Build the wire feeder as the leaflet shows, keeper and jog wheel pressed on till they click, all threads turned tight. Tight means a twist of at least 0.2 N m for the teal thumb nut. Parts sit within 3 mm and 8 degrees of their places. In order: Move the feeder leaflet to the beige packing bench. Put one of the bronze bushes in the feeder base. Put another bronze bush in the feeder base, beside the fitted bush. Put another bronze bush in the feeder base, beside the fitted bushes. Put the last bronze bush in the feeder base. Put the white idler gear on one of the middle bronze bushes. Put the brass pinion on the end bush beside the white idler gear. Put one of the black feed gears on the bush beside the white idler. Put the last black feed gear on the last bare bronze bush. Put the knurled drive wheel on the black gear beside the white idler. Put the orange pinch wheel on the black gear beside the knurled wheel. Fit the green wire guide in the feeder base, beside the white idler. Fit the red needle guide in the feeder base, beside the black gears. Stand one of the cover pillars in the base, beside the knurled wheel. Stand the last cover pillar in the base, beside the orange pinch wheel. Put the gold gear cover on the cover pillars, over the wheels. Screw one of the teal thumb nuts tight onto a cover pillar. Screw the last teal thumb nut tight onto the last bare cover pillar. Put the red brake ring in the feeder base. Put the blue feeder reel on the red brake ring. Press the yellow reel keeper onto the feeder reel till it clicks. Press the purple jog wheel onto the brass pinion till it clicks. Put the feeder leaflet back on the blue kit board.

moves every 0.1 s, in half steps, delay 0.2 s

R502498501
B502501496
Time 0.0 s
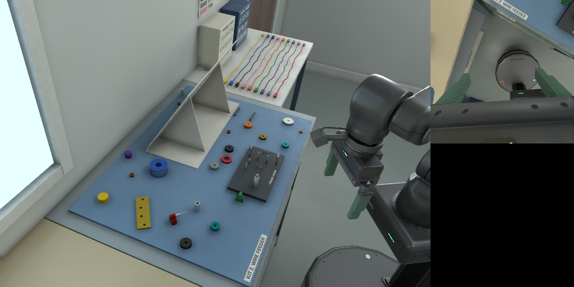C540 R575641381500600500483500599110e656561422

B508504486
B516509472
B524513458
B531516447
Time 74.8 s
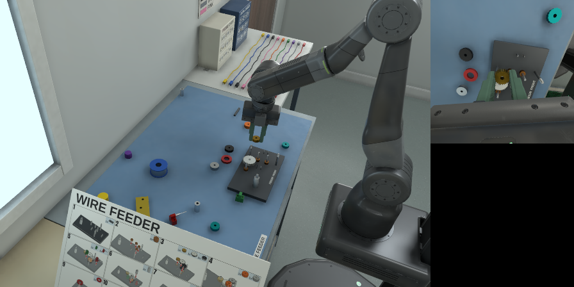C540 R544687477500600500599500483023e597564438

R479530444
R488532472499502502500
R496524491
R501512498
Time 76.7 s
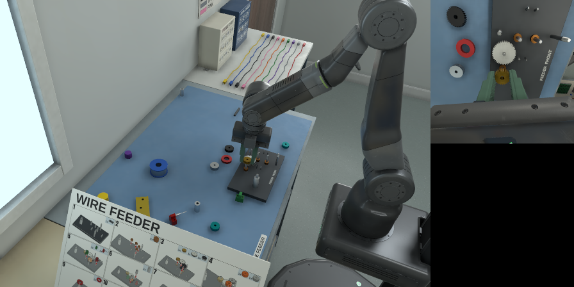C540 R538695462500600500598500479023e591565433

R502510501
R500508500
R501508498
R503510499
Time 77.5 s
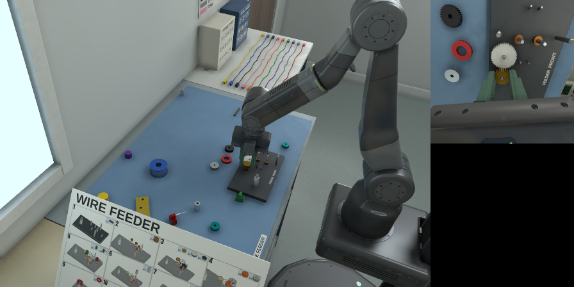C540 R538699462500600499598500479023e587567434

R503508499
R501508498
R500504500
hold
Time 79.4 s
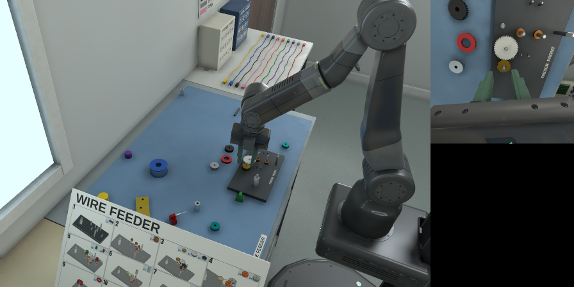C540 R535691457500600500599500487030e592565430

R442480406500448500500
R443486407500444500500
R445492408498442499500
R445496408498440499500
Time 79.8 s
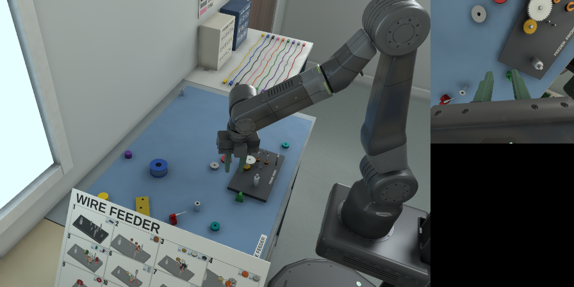C540 R525686440500600500598500519038e592565425

R444500409500440500500
R444504409499442502500
R444508409497444501500
R444512409500444500500
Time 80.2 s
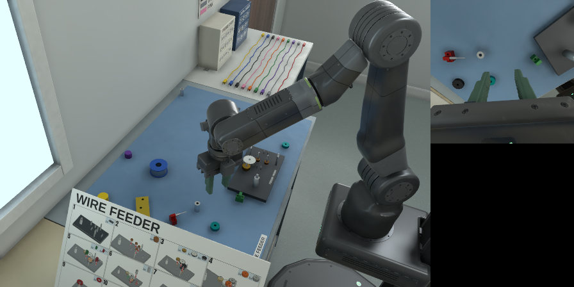C540 R512685420500600501580499559041e585567417

R446518410500450500500
R450524415499458502500
R459532435499468502500
R473538454497476501500
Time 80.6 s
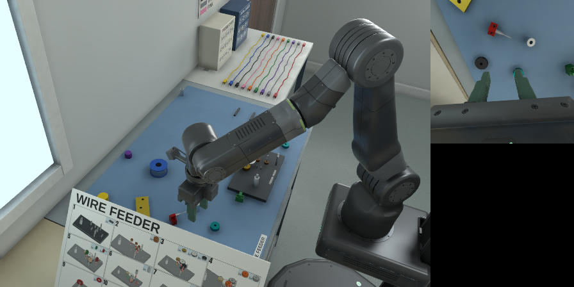C540 R500689400501600501552499586041e575573408

R487536479497488501500
R497528494
R502514501
hold
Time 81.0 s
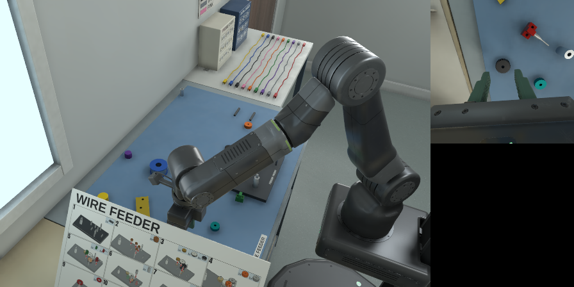C540 R495697391500600500538500592041e567580401

R503498502
hold
hold
R502502501
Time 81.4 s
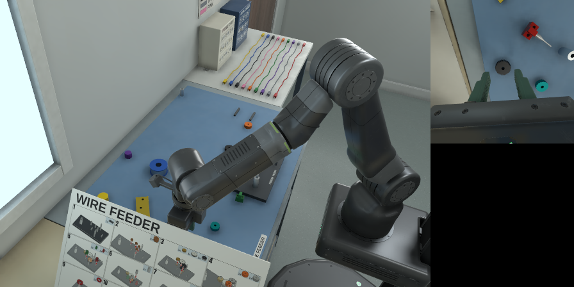C540 R495698391500600500539500592041e566580401

R502508501
R502518504
R502526504
R503530502
R502530501
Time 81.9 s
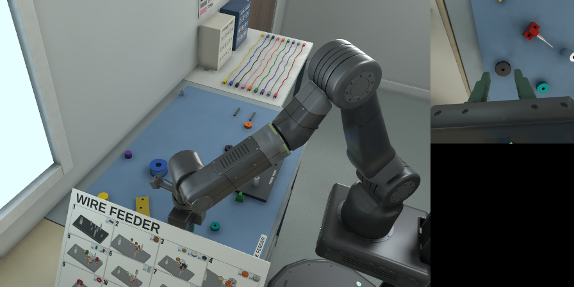C540 R495700392500600500539500592041e565581401

R502522501
R503514502
R504506500
hold
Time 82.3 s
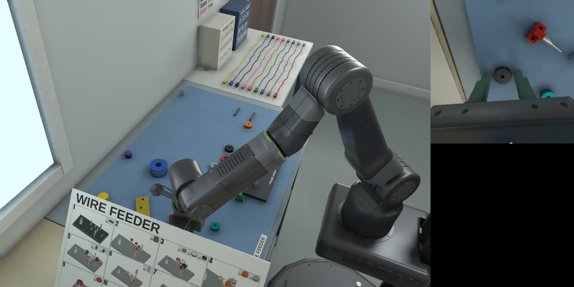C540 R495707392500600500539500592041e562584400

hold
R502496501500500500477
hold
R502498501
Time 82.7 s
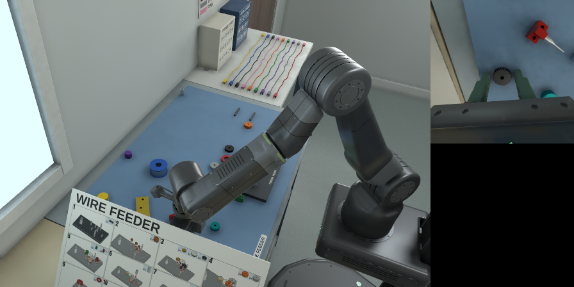C540 R495708392500600500539500592041e561584399

hold
hold
R502498501
hold
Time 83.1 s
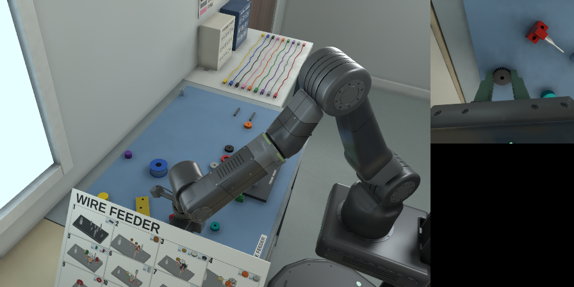C540 R495707392500600500539500592028e561584399

hold
hold
hold
R503498502
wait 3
R502480501
R506460506500498500500
R521444528500494500500
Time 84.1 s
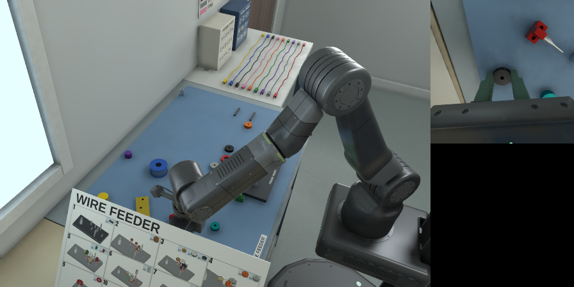C540 R495707392501600500539500592028e561584400

R539438555500488500500
R557444582500482500500
R567456599500478500500
R572468607503474499500
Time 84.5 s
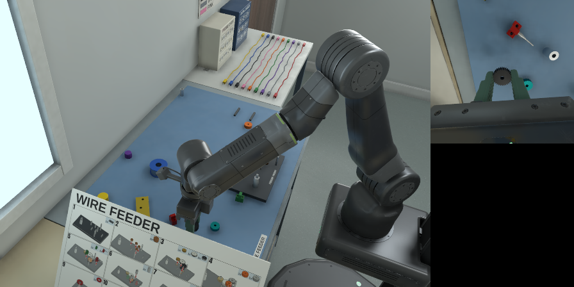C540 R500695400500600500533500595028e569577405

R574474608503472499500
R574480608501470498500
R574484608501468498500
R574488608503468499500
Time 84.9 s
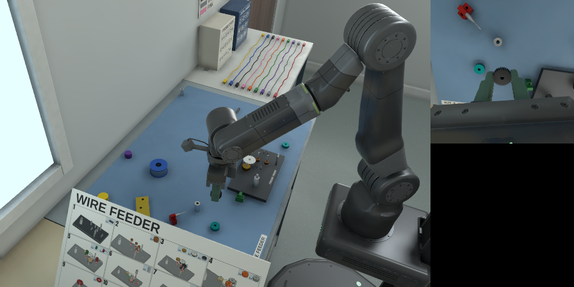C540 R515689423500600500513500599028e582569416

R573490610502470501500
R574494611501472498500
R574498611501472498500
R571502604503476499500
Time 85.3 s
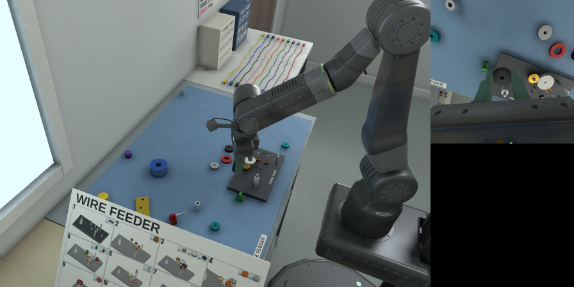C540 R531686446500600499490501600028e594564425

R566508597503480499500
R553516580503484499500
R541524561503488499500
R522526534
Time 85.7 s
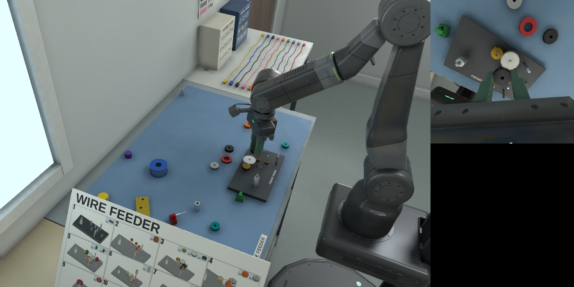C540 R545687467500600500474500596028e600562432

R507526511
R502516501
R500506500500500500500
hold
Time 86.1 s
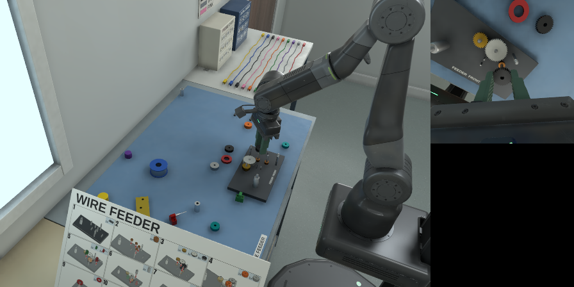C540 R549693474500600501470500595028e597564436

hold
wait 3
R499500497
hold
hold
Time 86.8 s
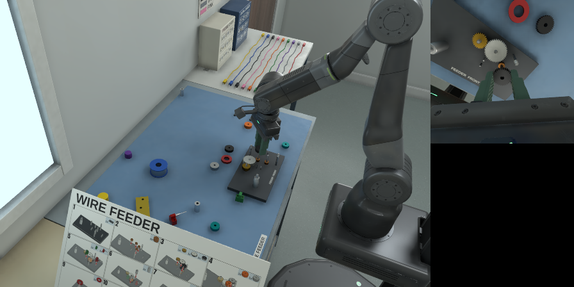C540 R549693474500600500470500595028e596564437

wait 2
R500502500
R501506498
R503508499
R503508499
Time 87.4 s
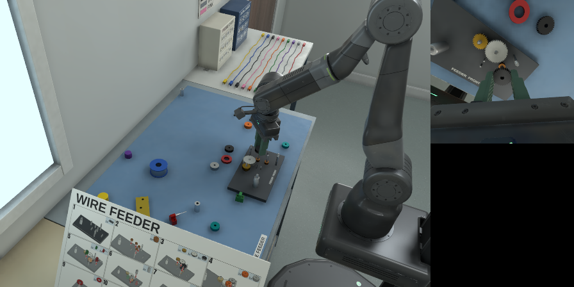C540 R549693474500600500470500595028e596564437

R500510500
R500510500
R500510500
R501510498
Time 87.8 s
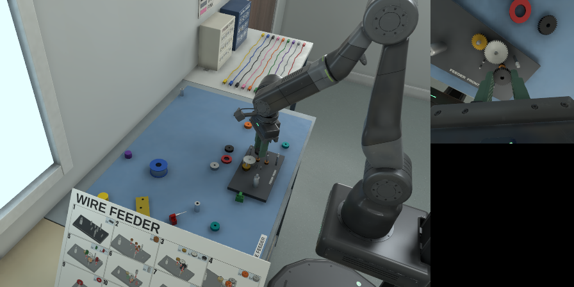C540 R549696473500600500470500595028e594565437

R501510498
R502510501
R502510501
R501510498
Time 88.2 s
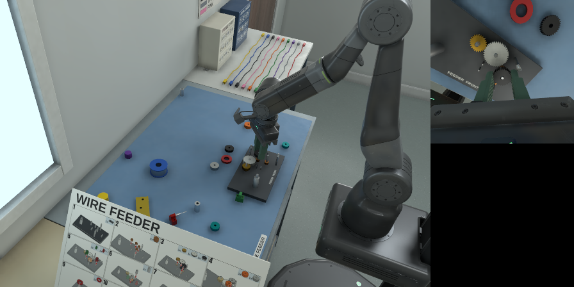C540 R549698473500600500470500595028e592565438

R501510498
R501510498
R502510501
R502506501
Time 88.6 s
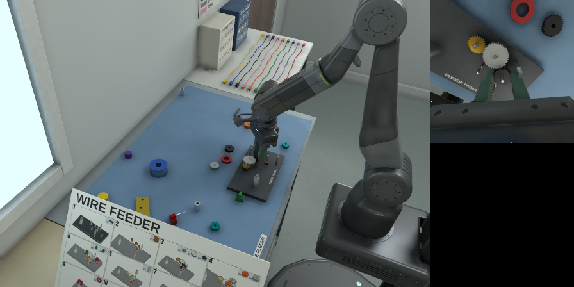C540 R549700473500600500470500595028e590566439

R503502499
R501500498
hold
hold
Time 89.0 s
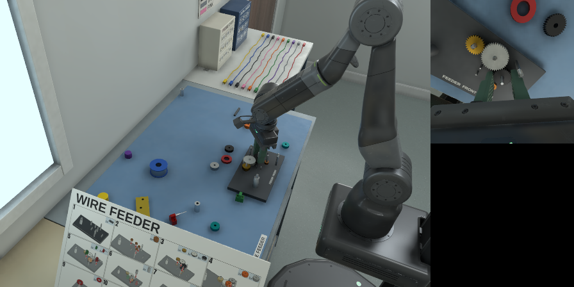C540 R549702474500600500470500595028e589567439

hold
R500500500500500500510
R500500500500500500507
hold
R503500499
hold
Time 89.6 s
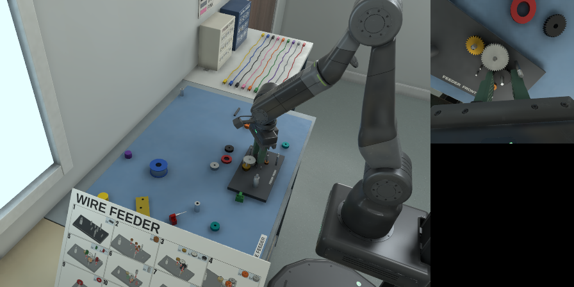C540 R549702474500600500470500595037e589567439

hold
R500490500
R500476500
R500454500500502500500
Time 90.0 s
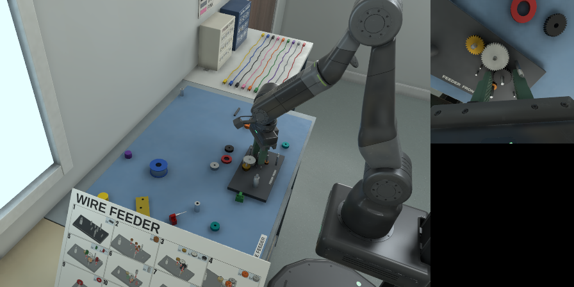C540 R549702473501600500470500595035e589567440

R497428501500508500500
R481416512500518500506
R458418529500530500500
R434444545500538500500
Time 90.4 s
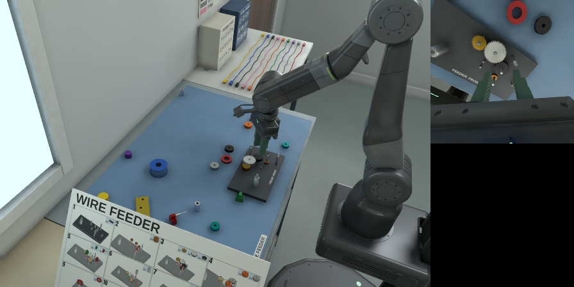C540 R548690474500600500474500597035e596564436

R421480556500542500500
R423518552500542500500
R438548543499536502500
R461564528499528502500
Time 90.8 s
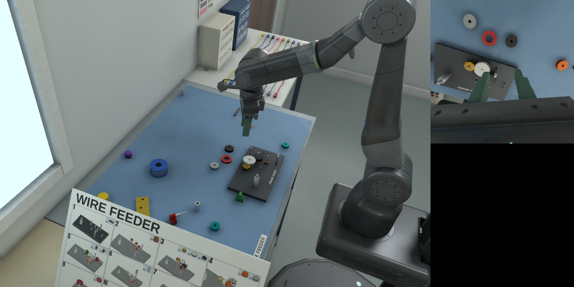C540 R534681484500600500502500600041e594565438

R480564514500518500500
R494552503502510501500
R500536500
R501520498
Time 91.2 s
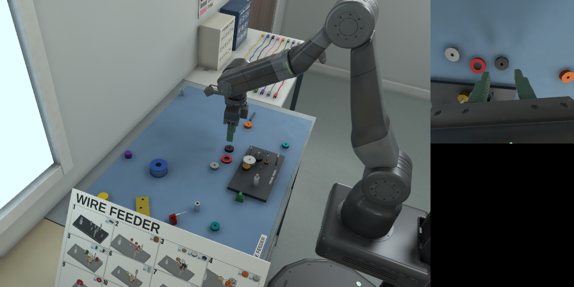C540 R526694489501600500521500598041e580572446

hold
hold
hold
hold
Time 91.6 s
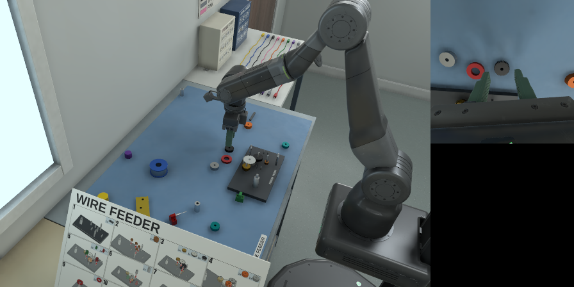C540 R526698489500600500522500598041e577574447

R503504499
R503510499
R501518498
R501524498
R501530498
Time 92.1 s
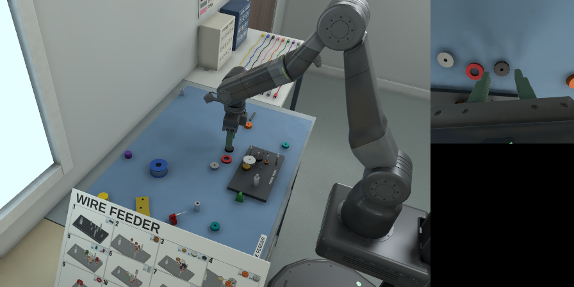C540 R526700489500600500522500598041e576574448

R503530499
R501522498
R501514498
R501506498
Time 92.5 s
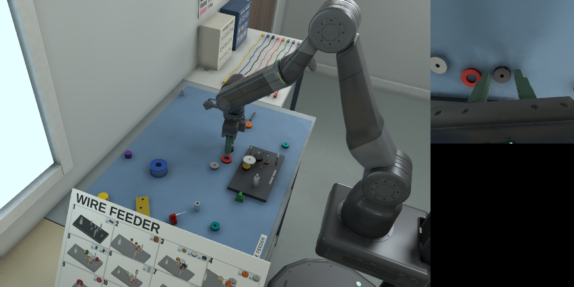C540 R526706489500600500522500598041e572577450

hold
R503498499
R503498499500500500476
hold
hold
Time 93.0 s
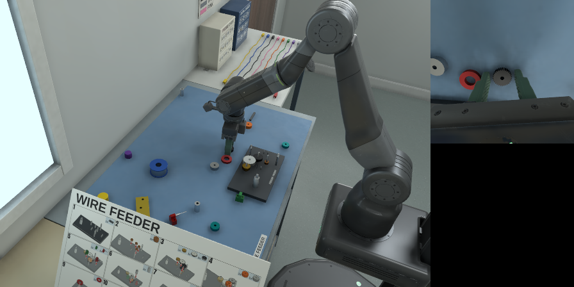C540 R526707489500600500522500598041e571578450

hold
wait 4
R501482498
R504460498
R514428492
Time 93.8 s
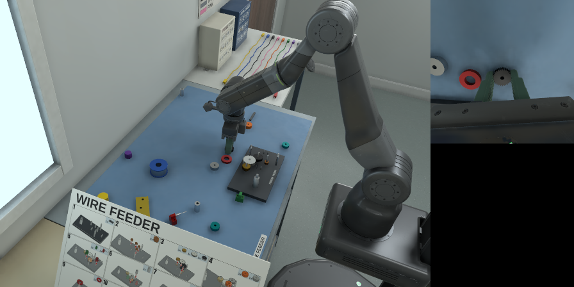C540 R526707489500600500522500598028e571578450

R529408482
R562410462
R589428443
R603460435
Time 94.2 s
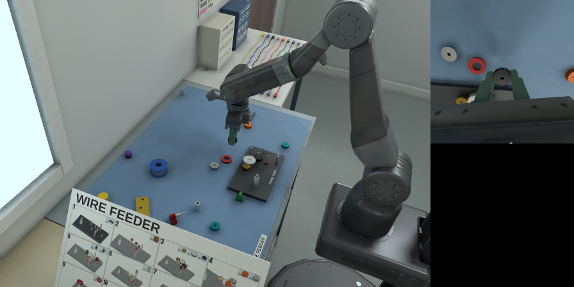C540 R529694487500600500522500598028e581571445

R602494437
R578524453
R550542469
R525542485
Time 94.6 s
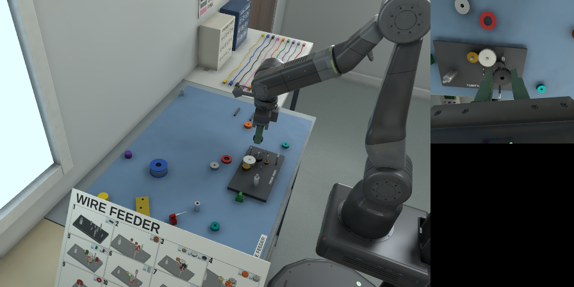C540 R549684475500600501522500598028e603562434

R507532495
R500516500
hold
hold
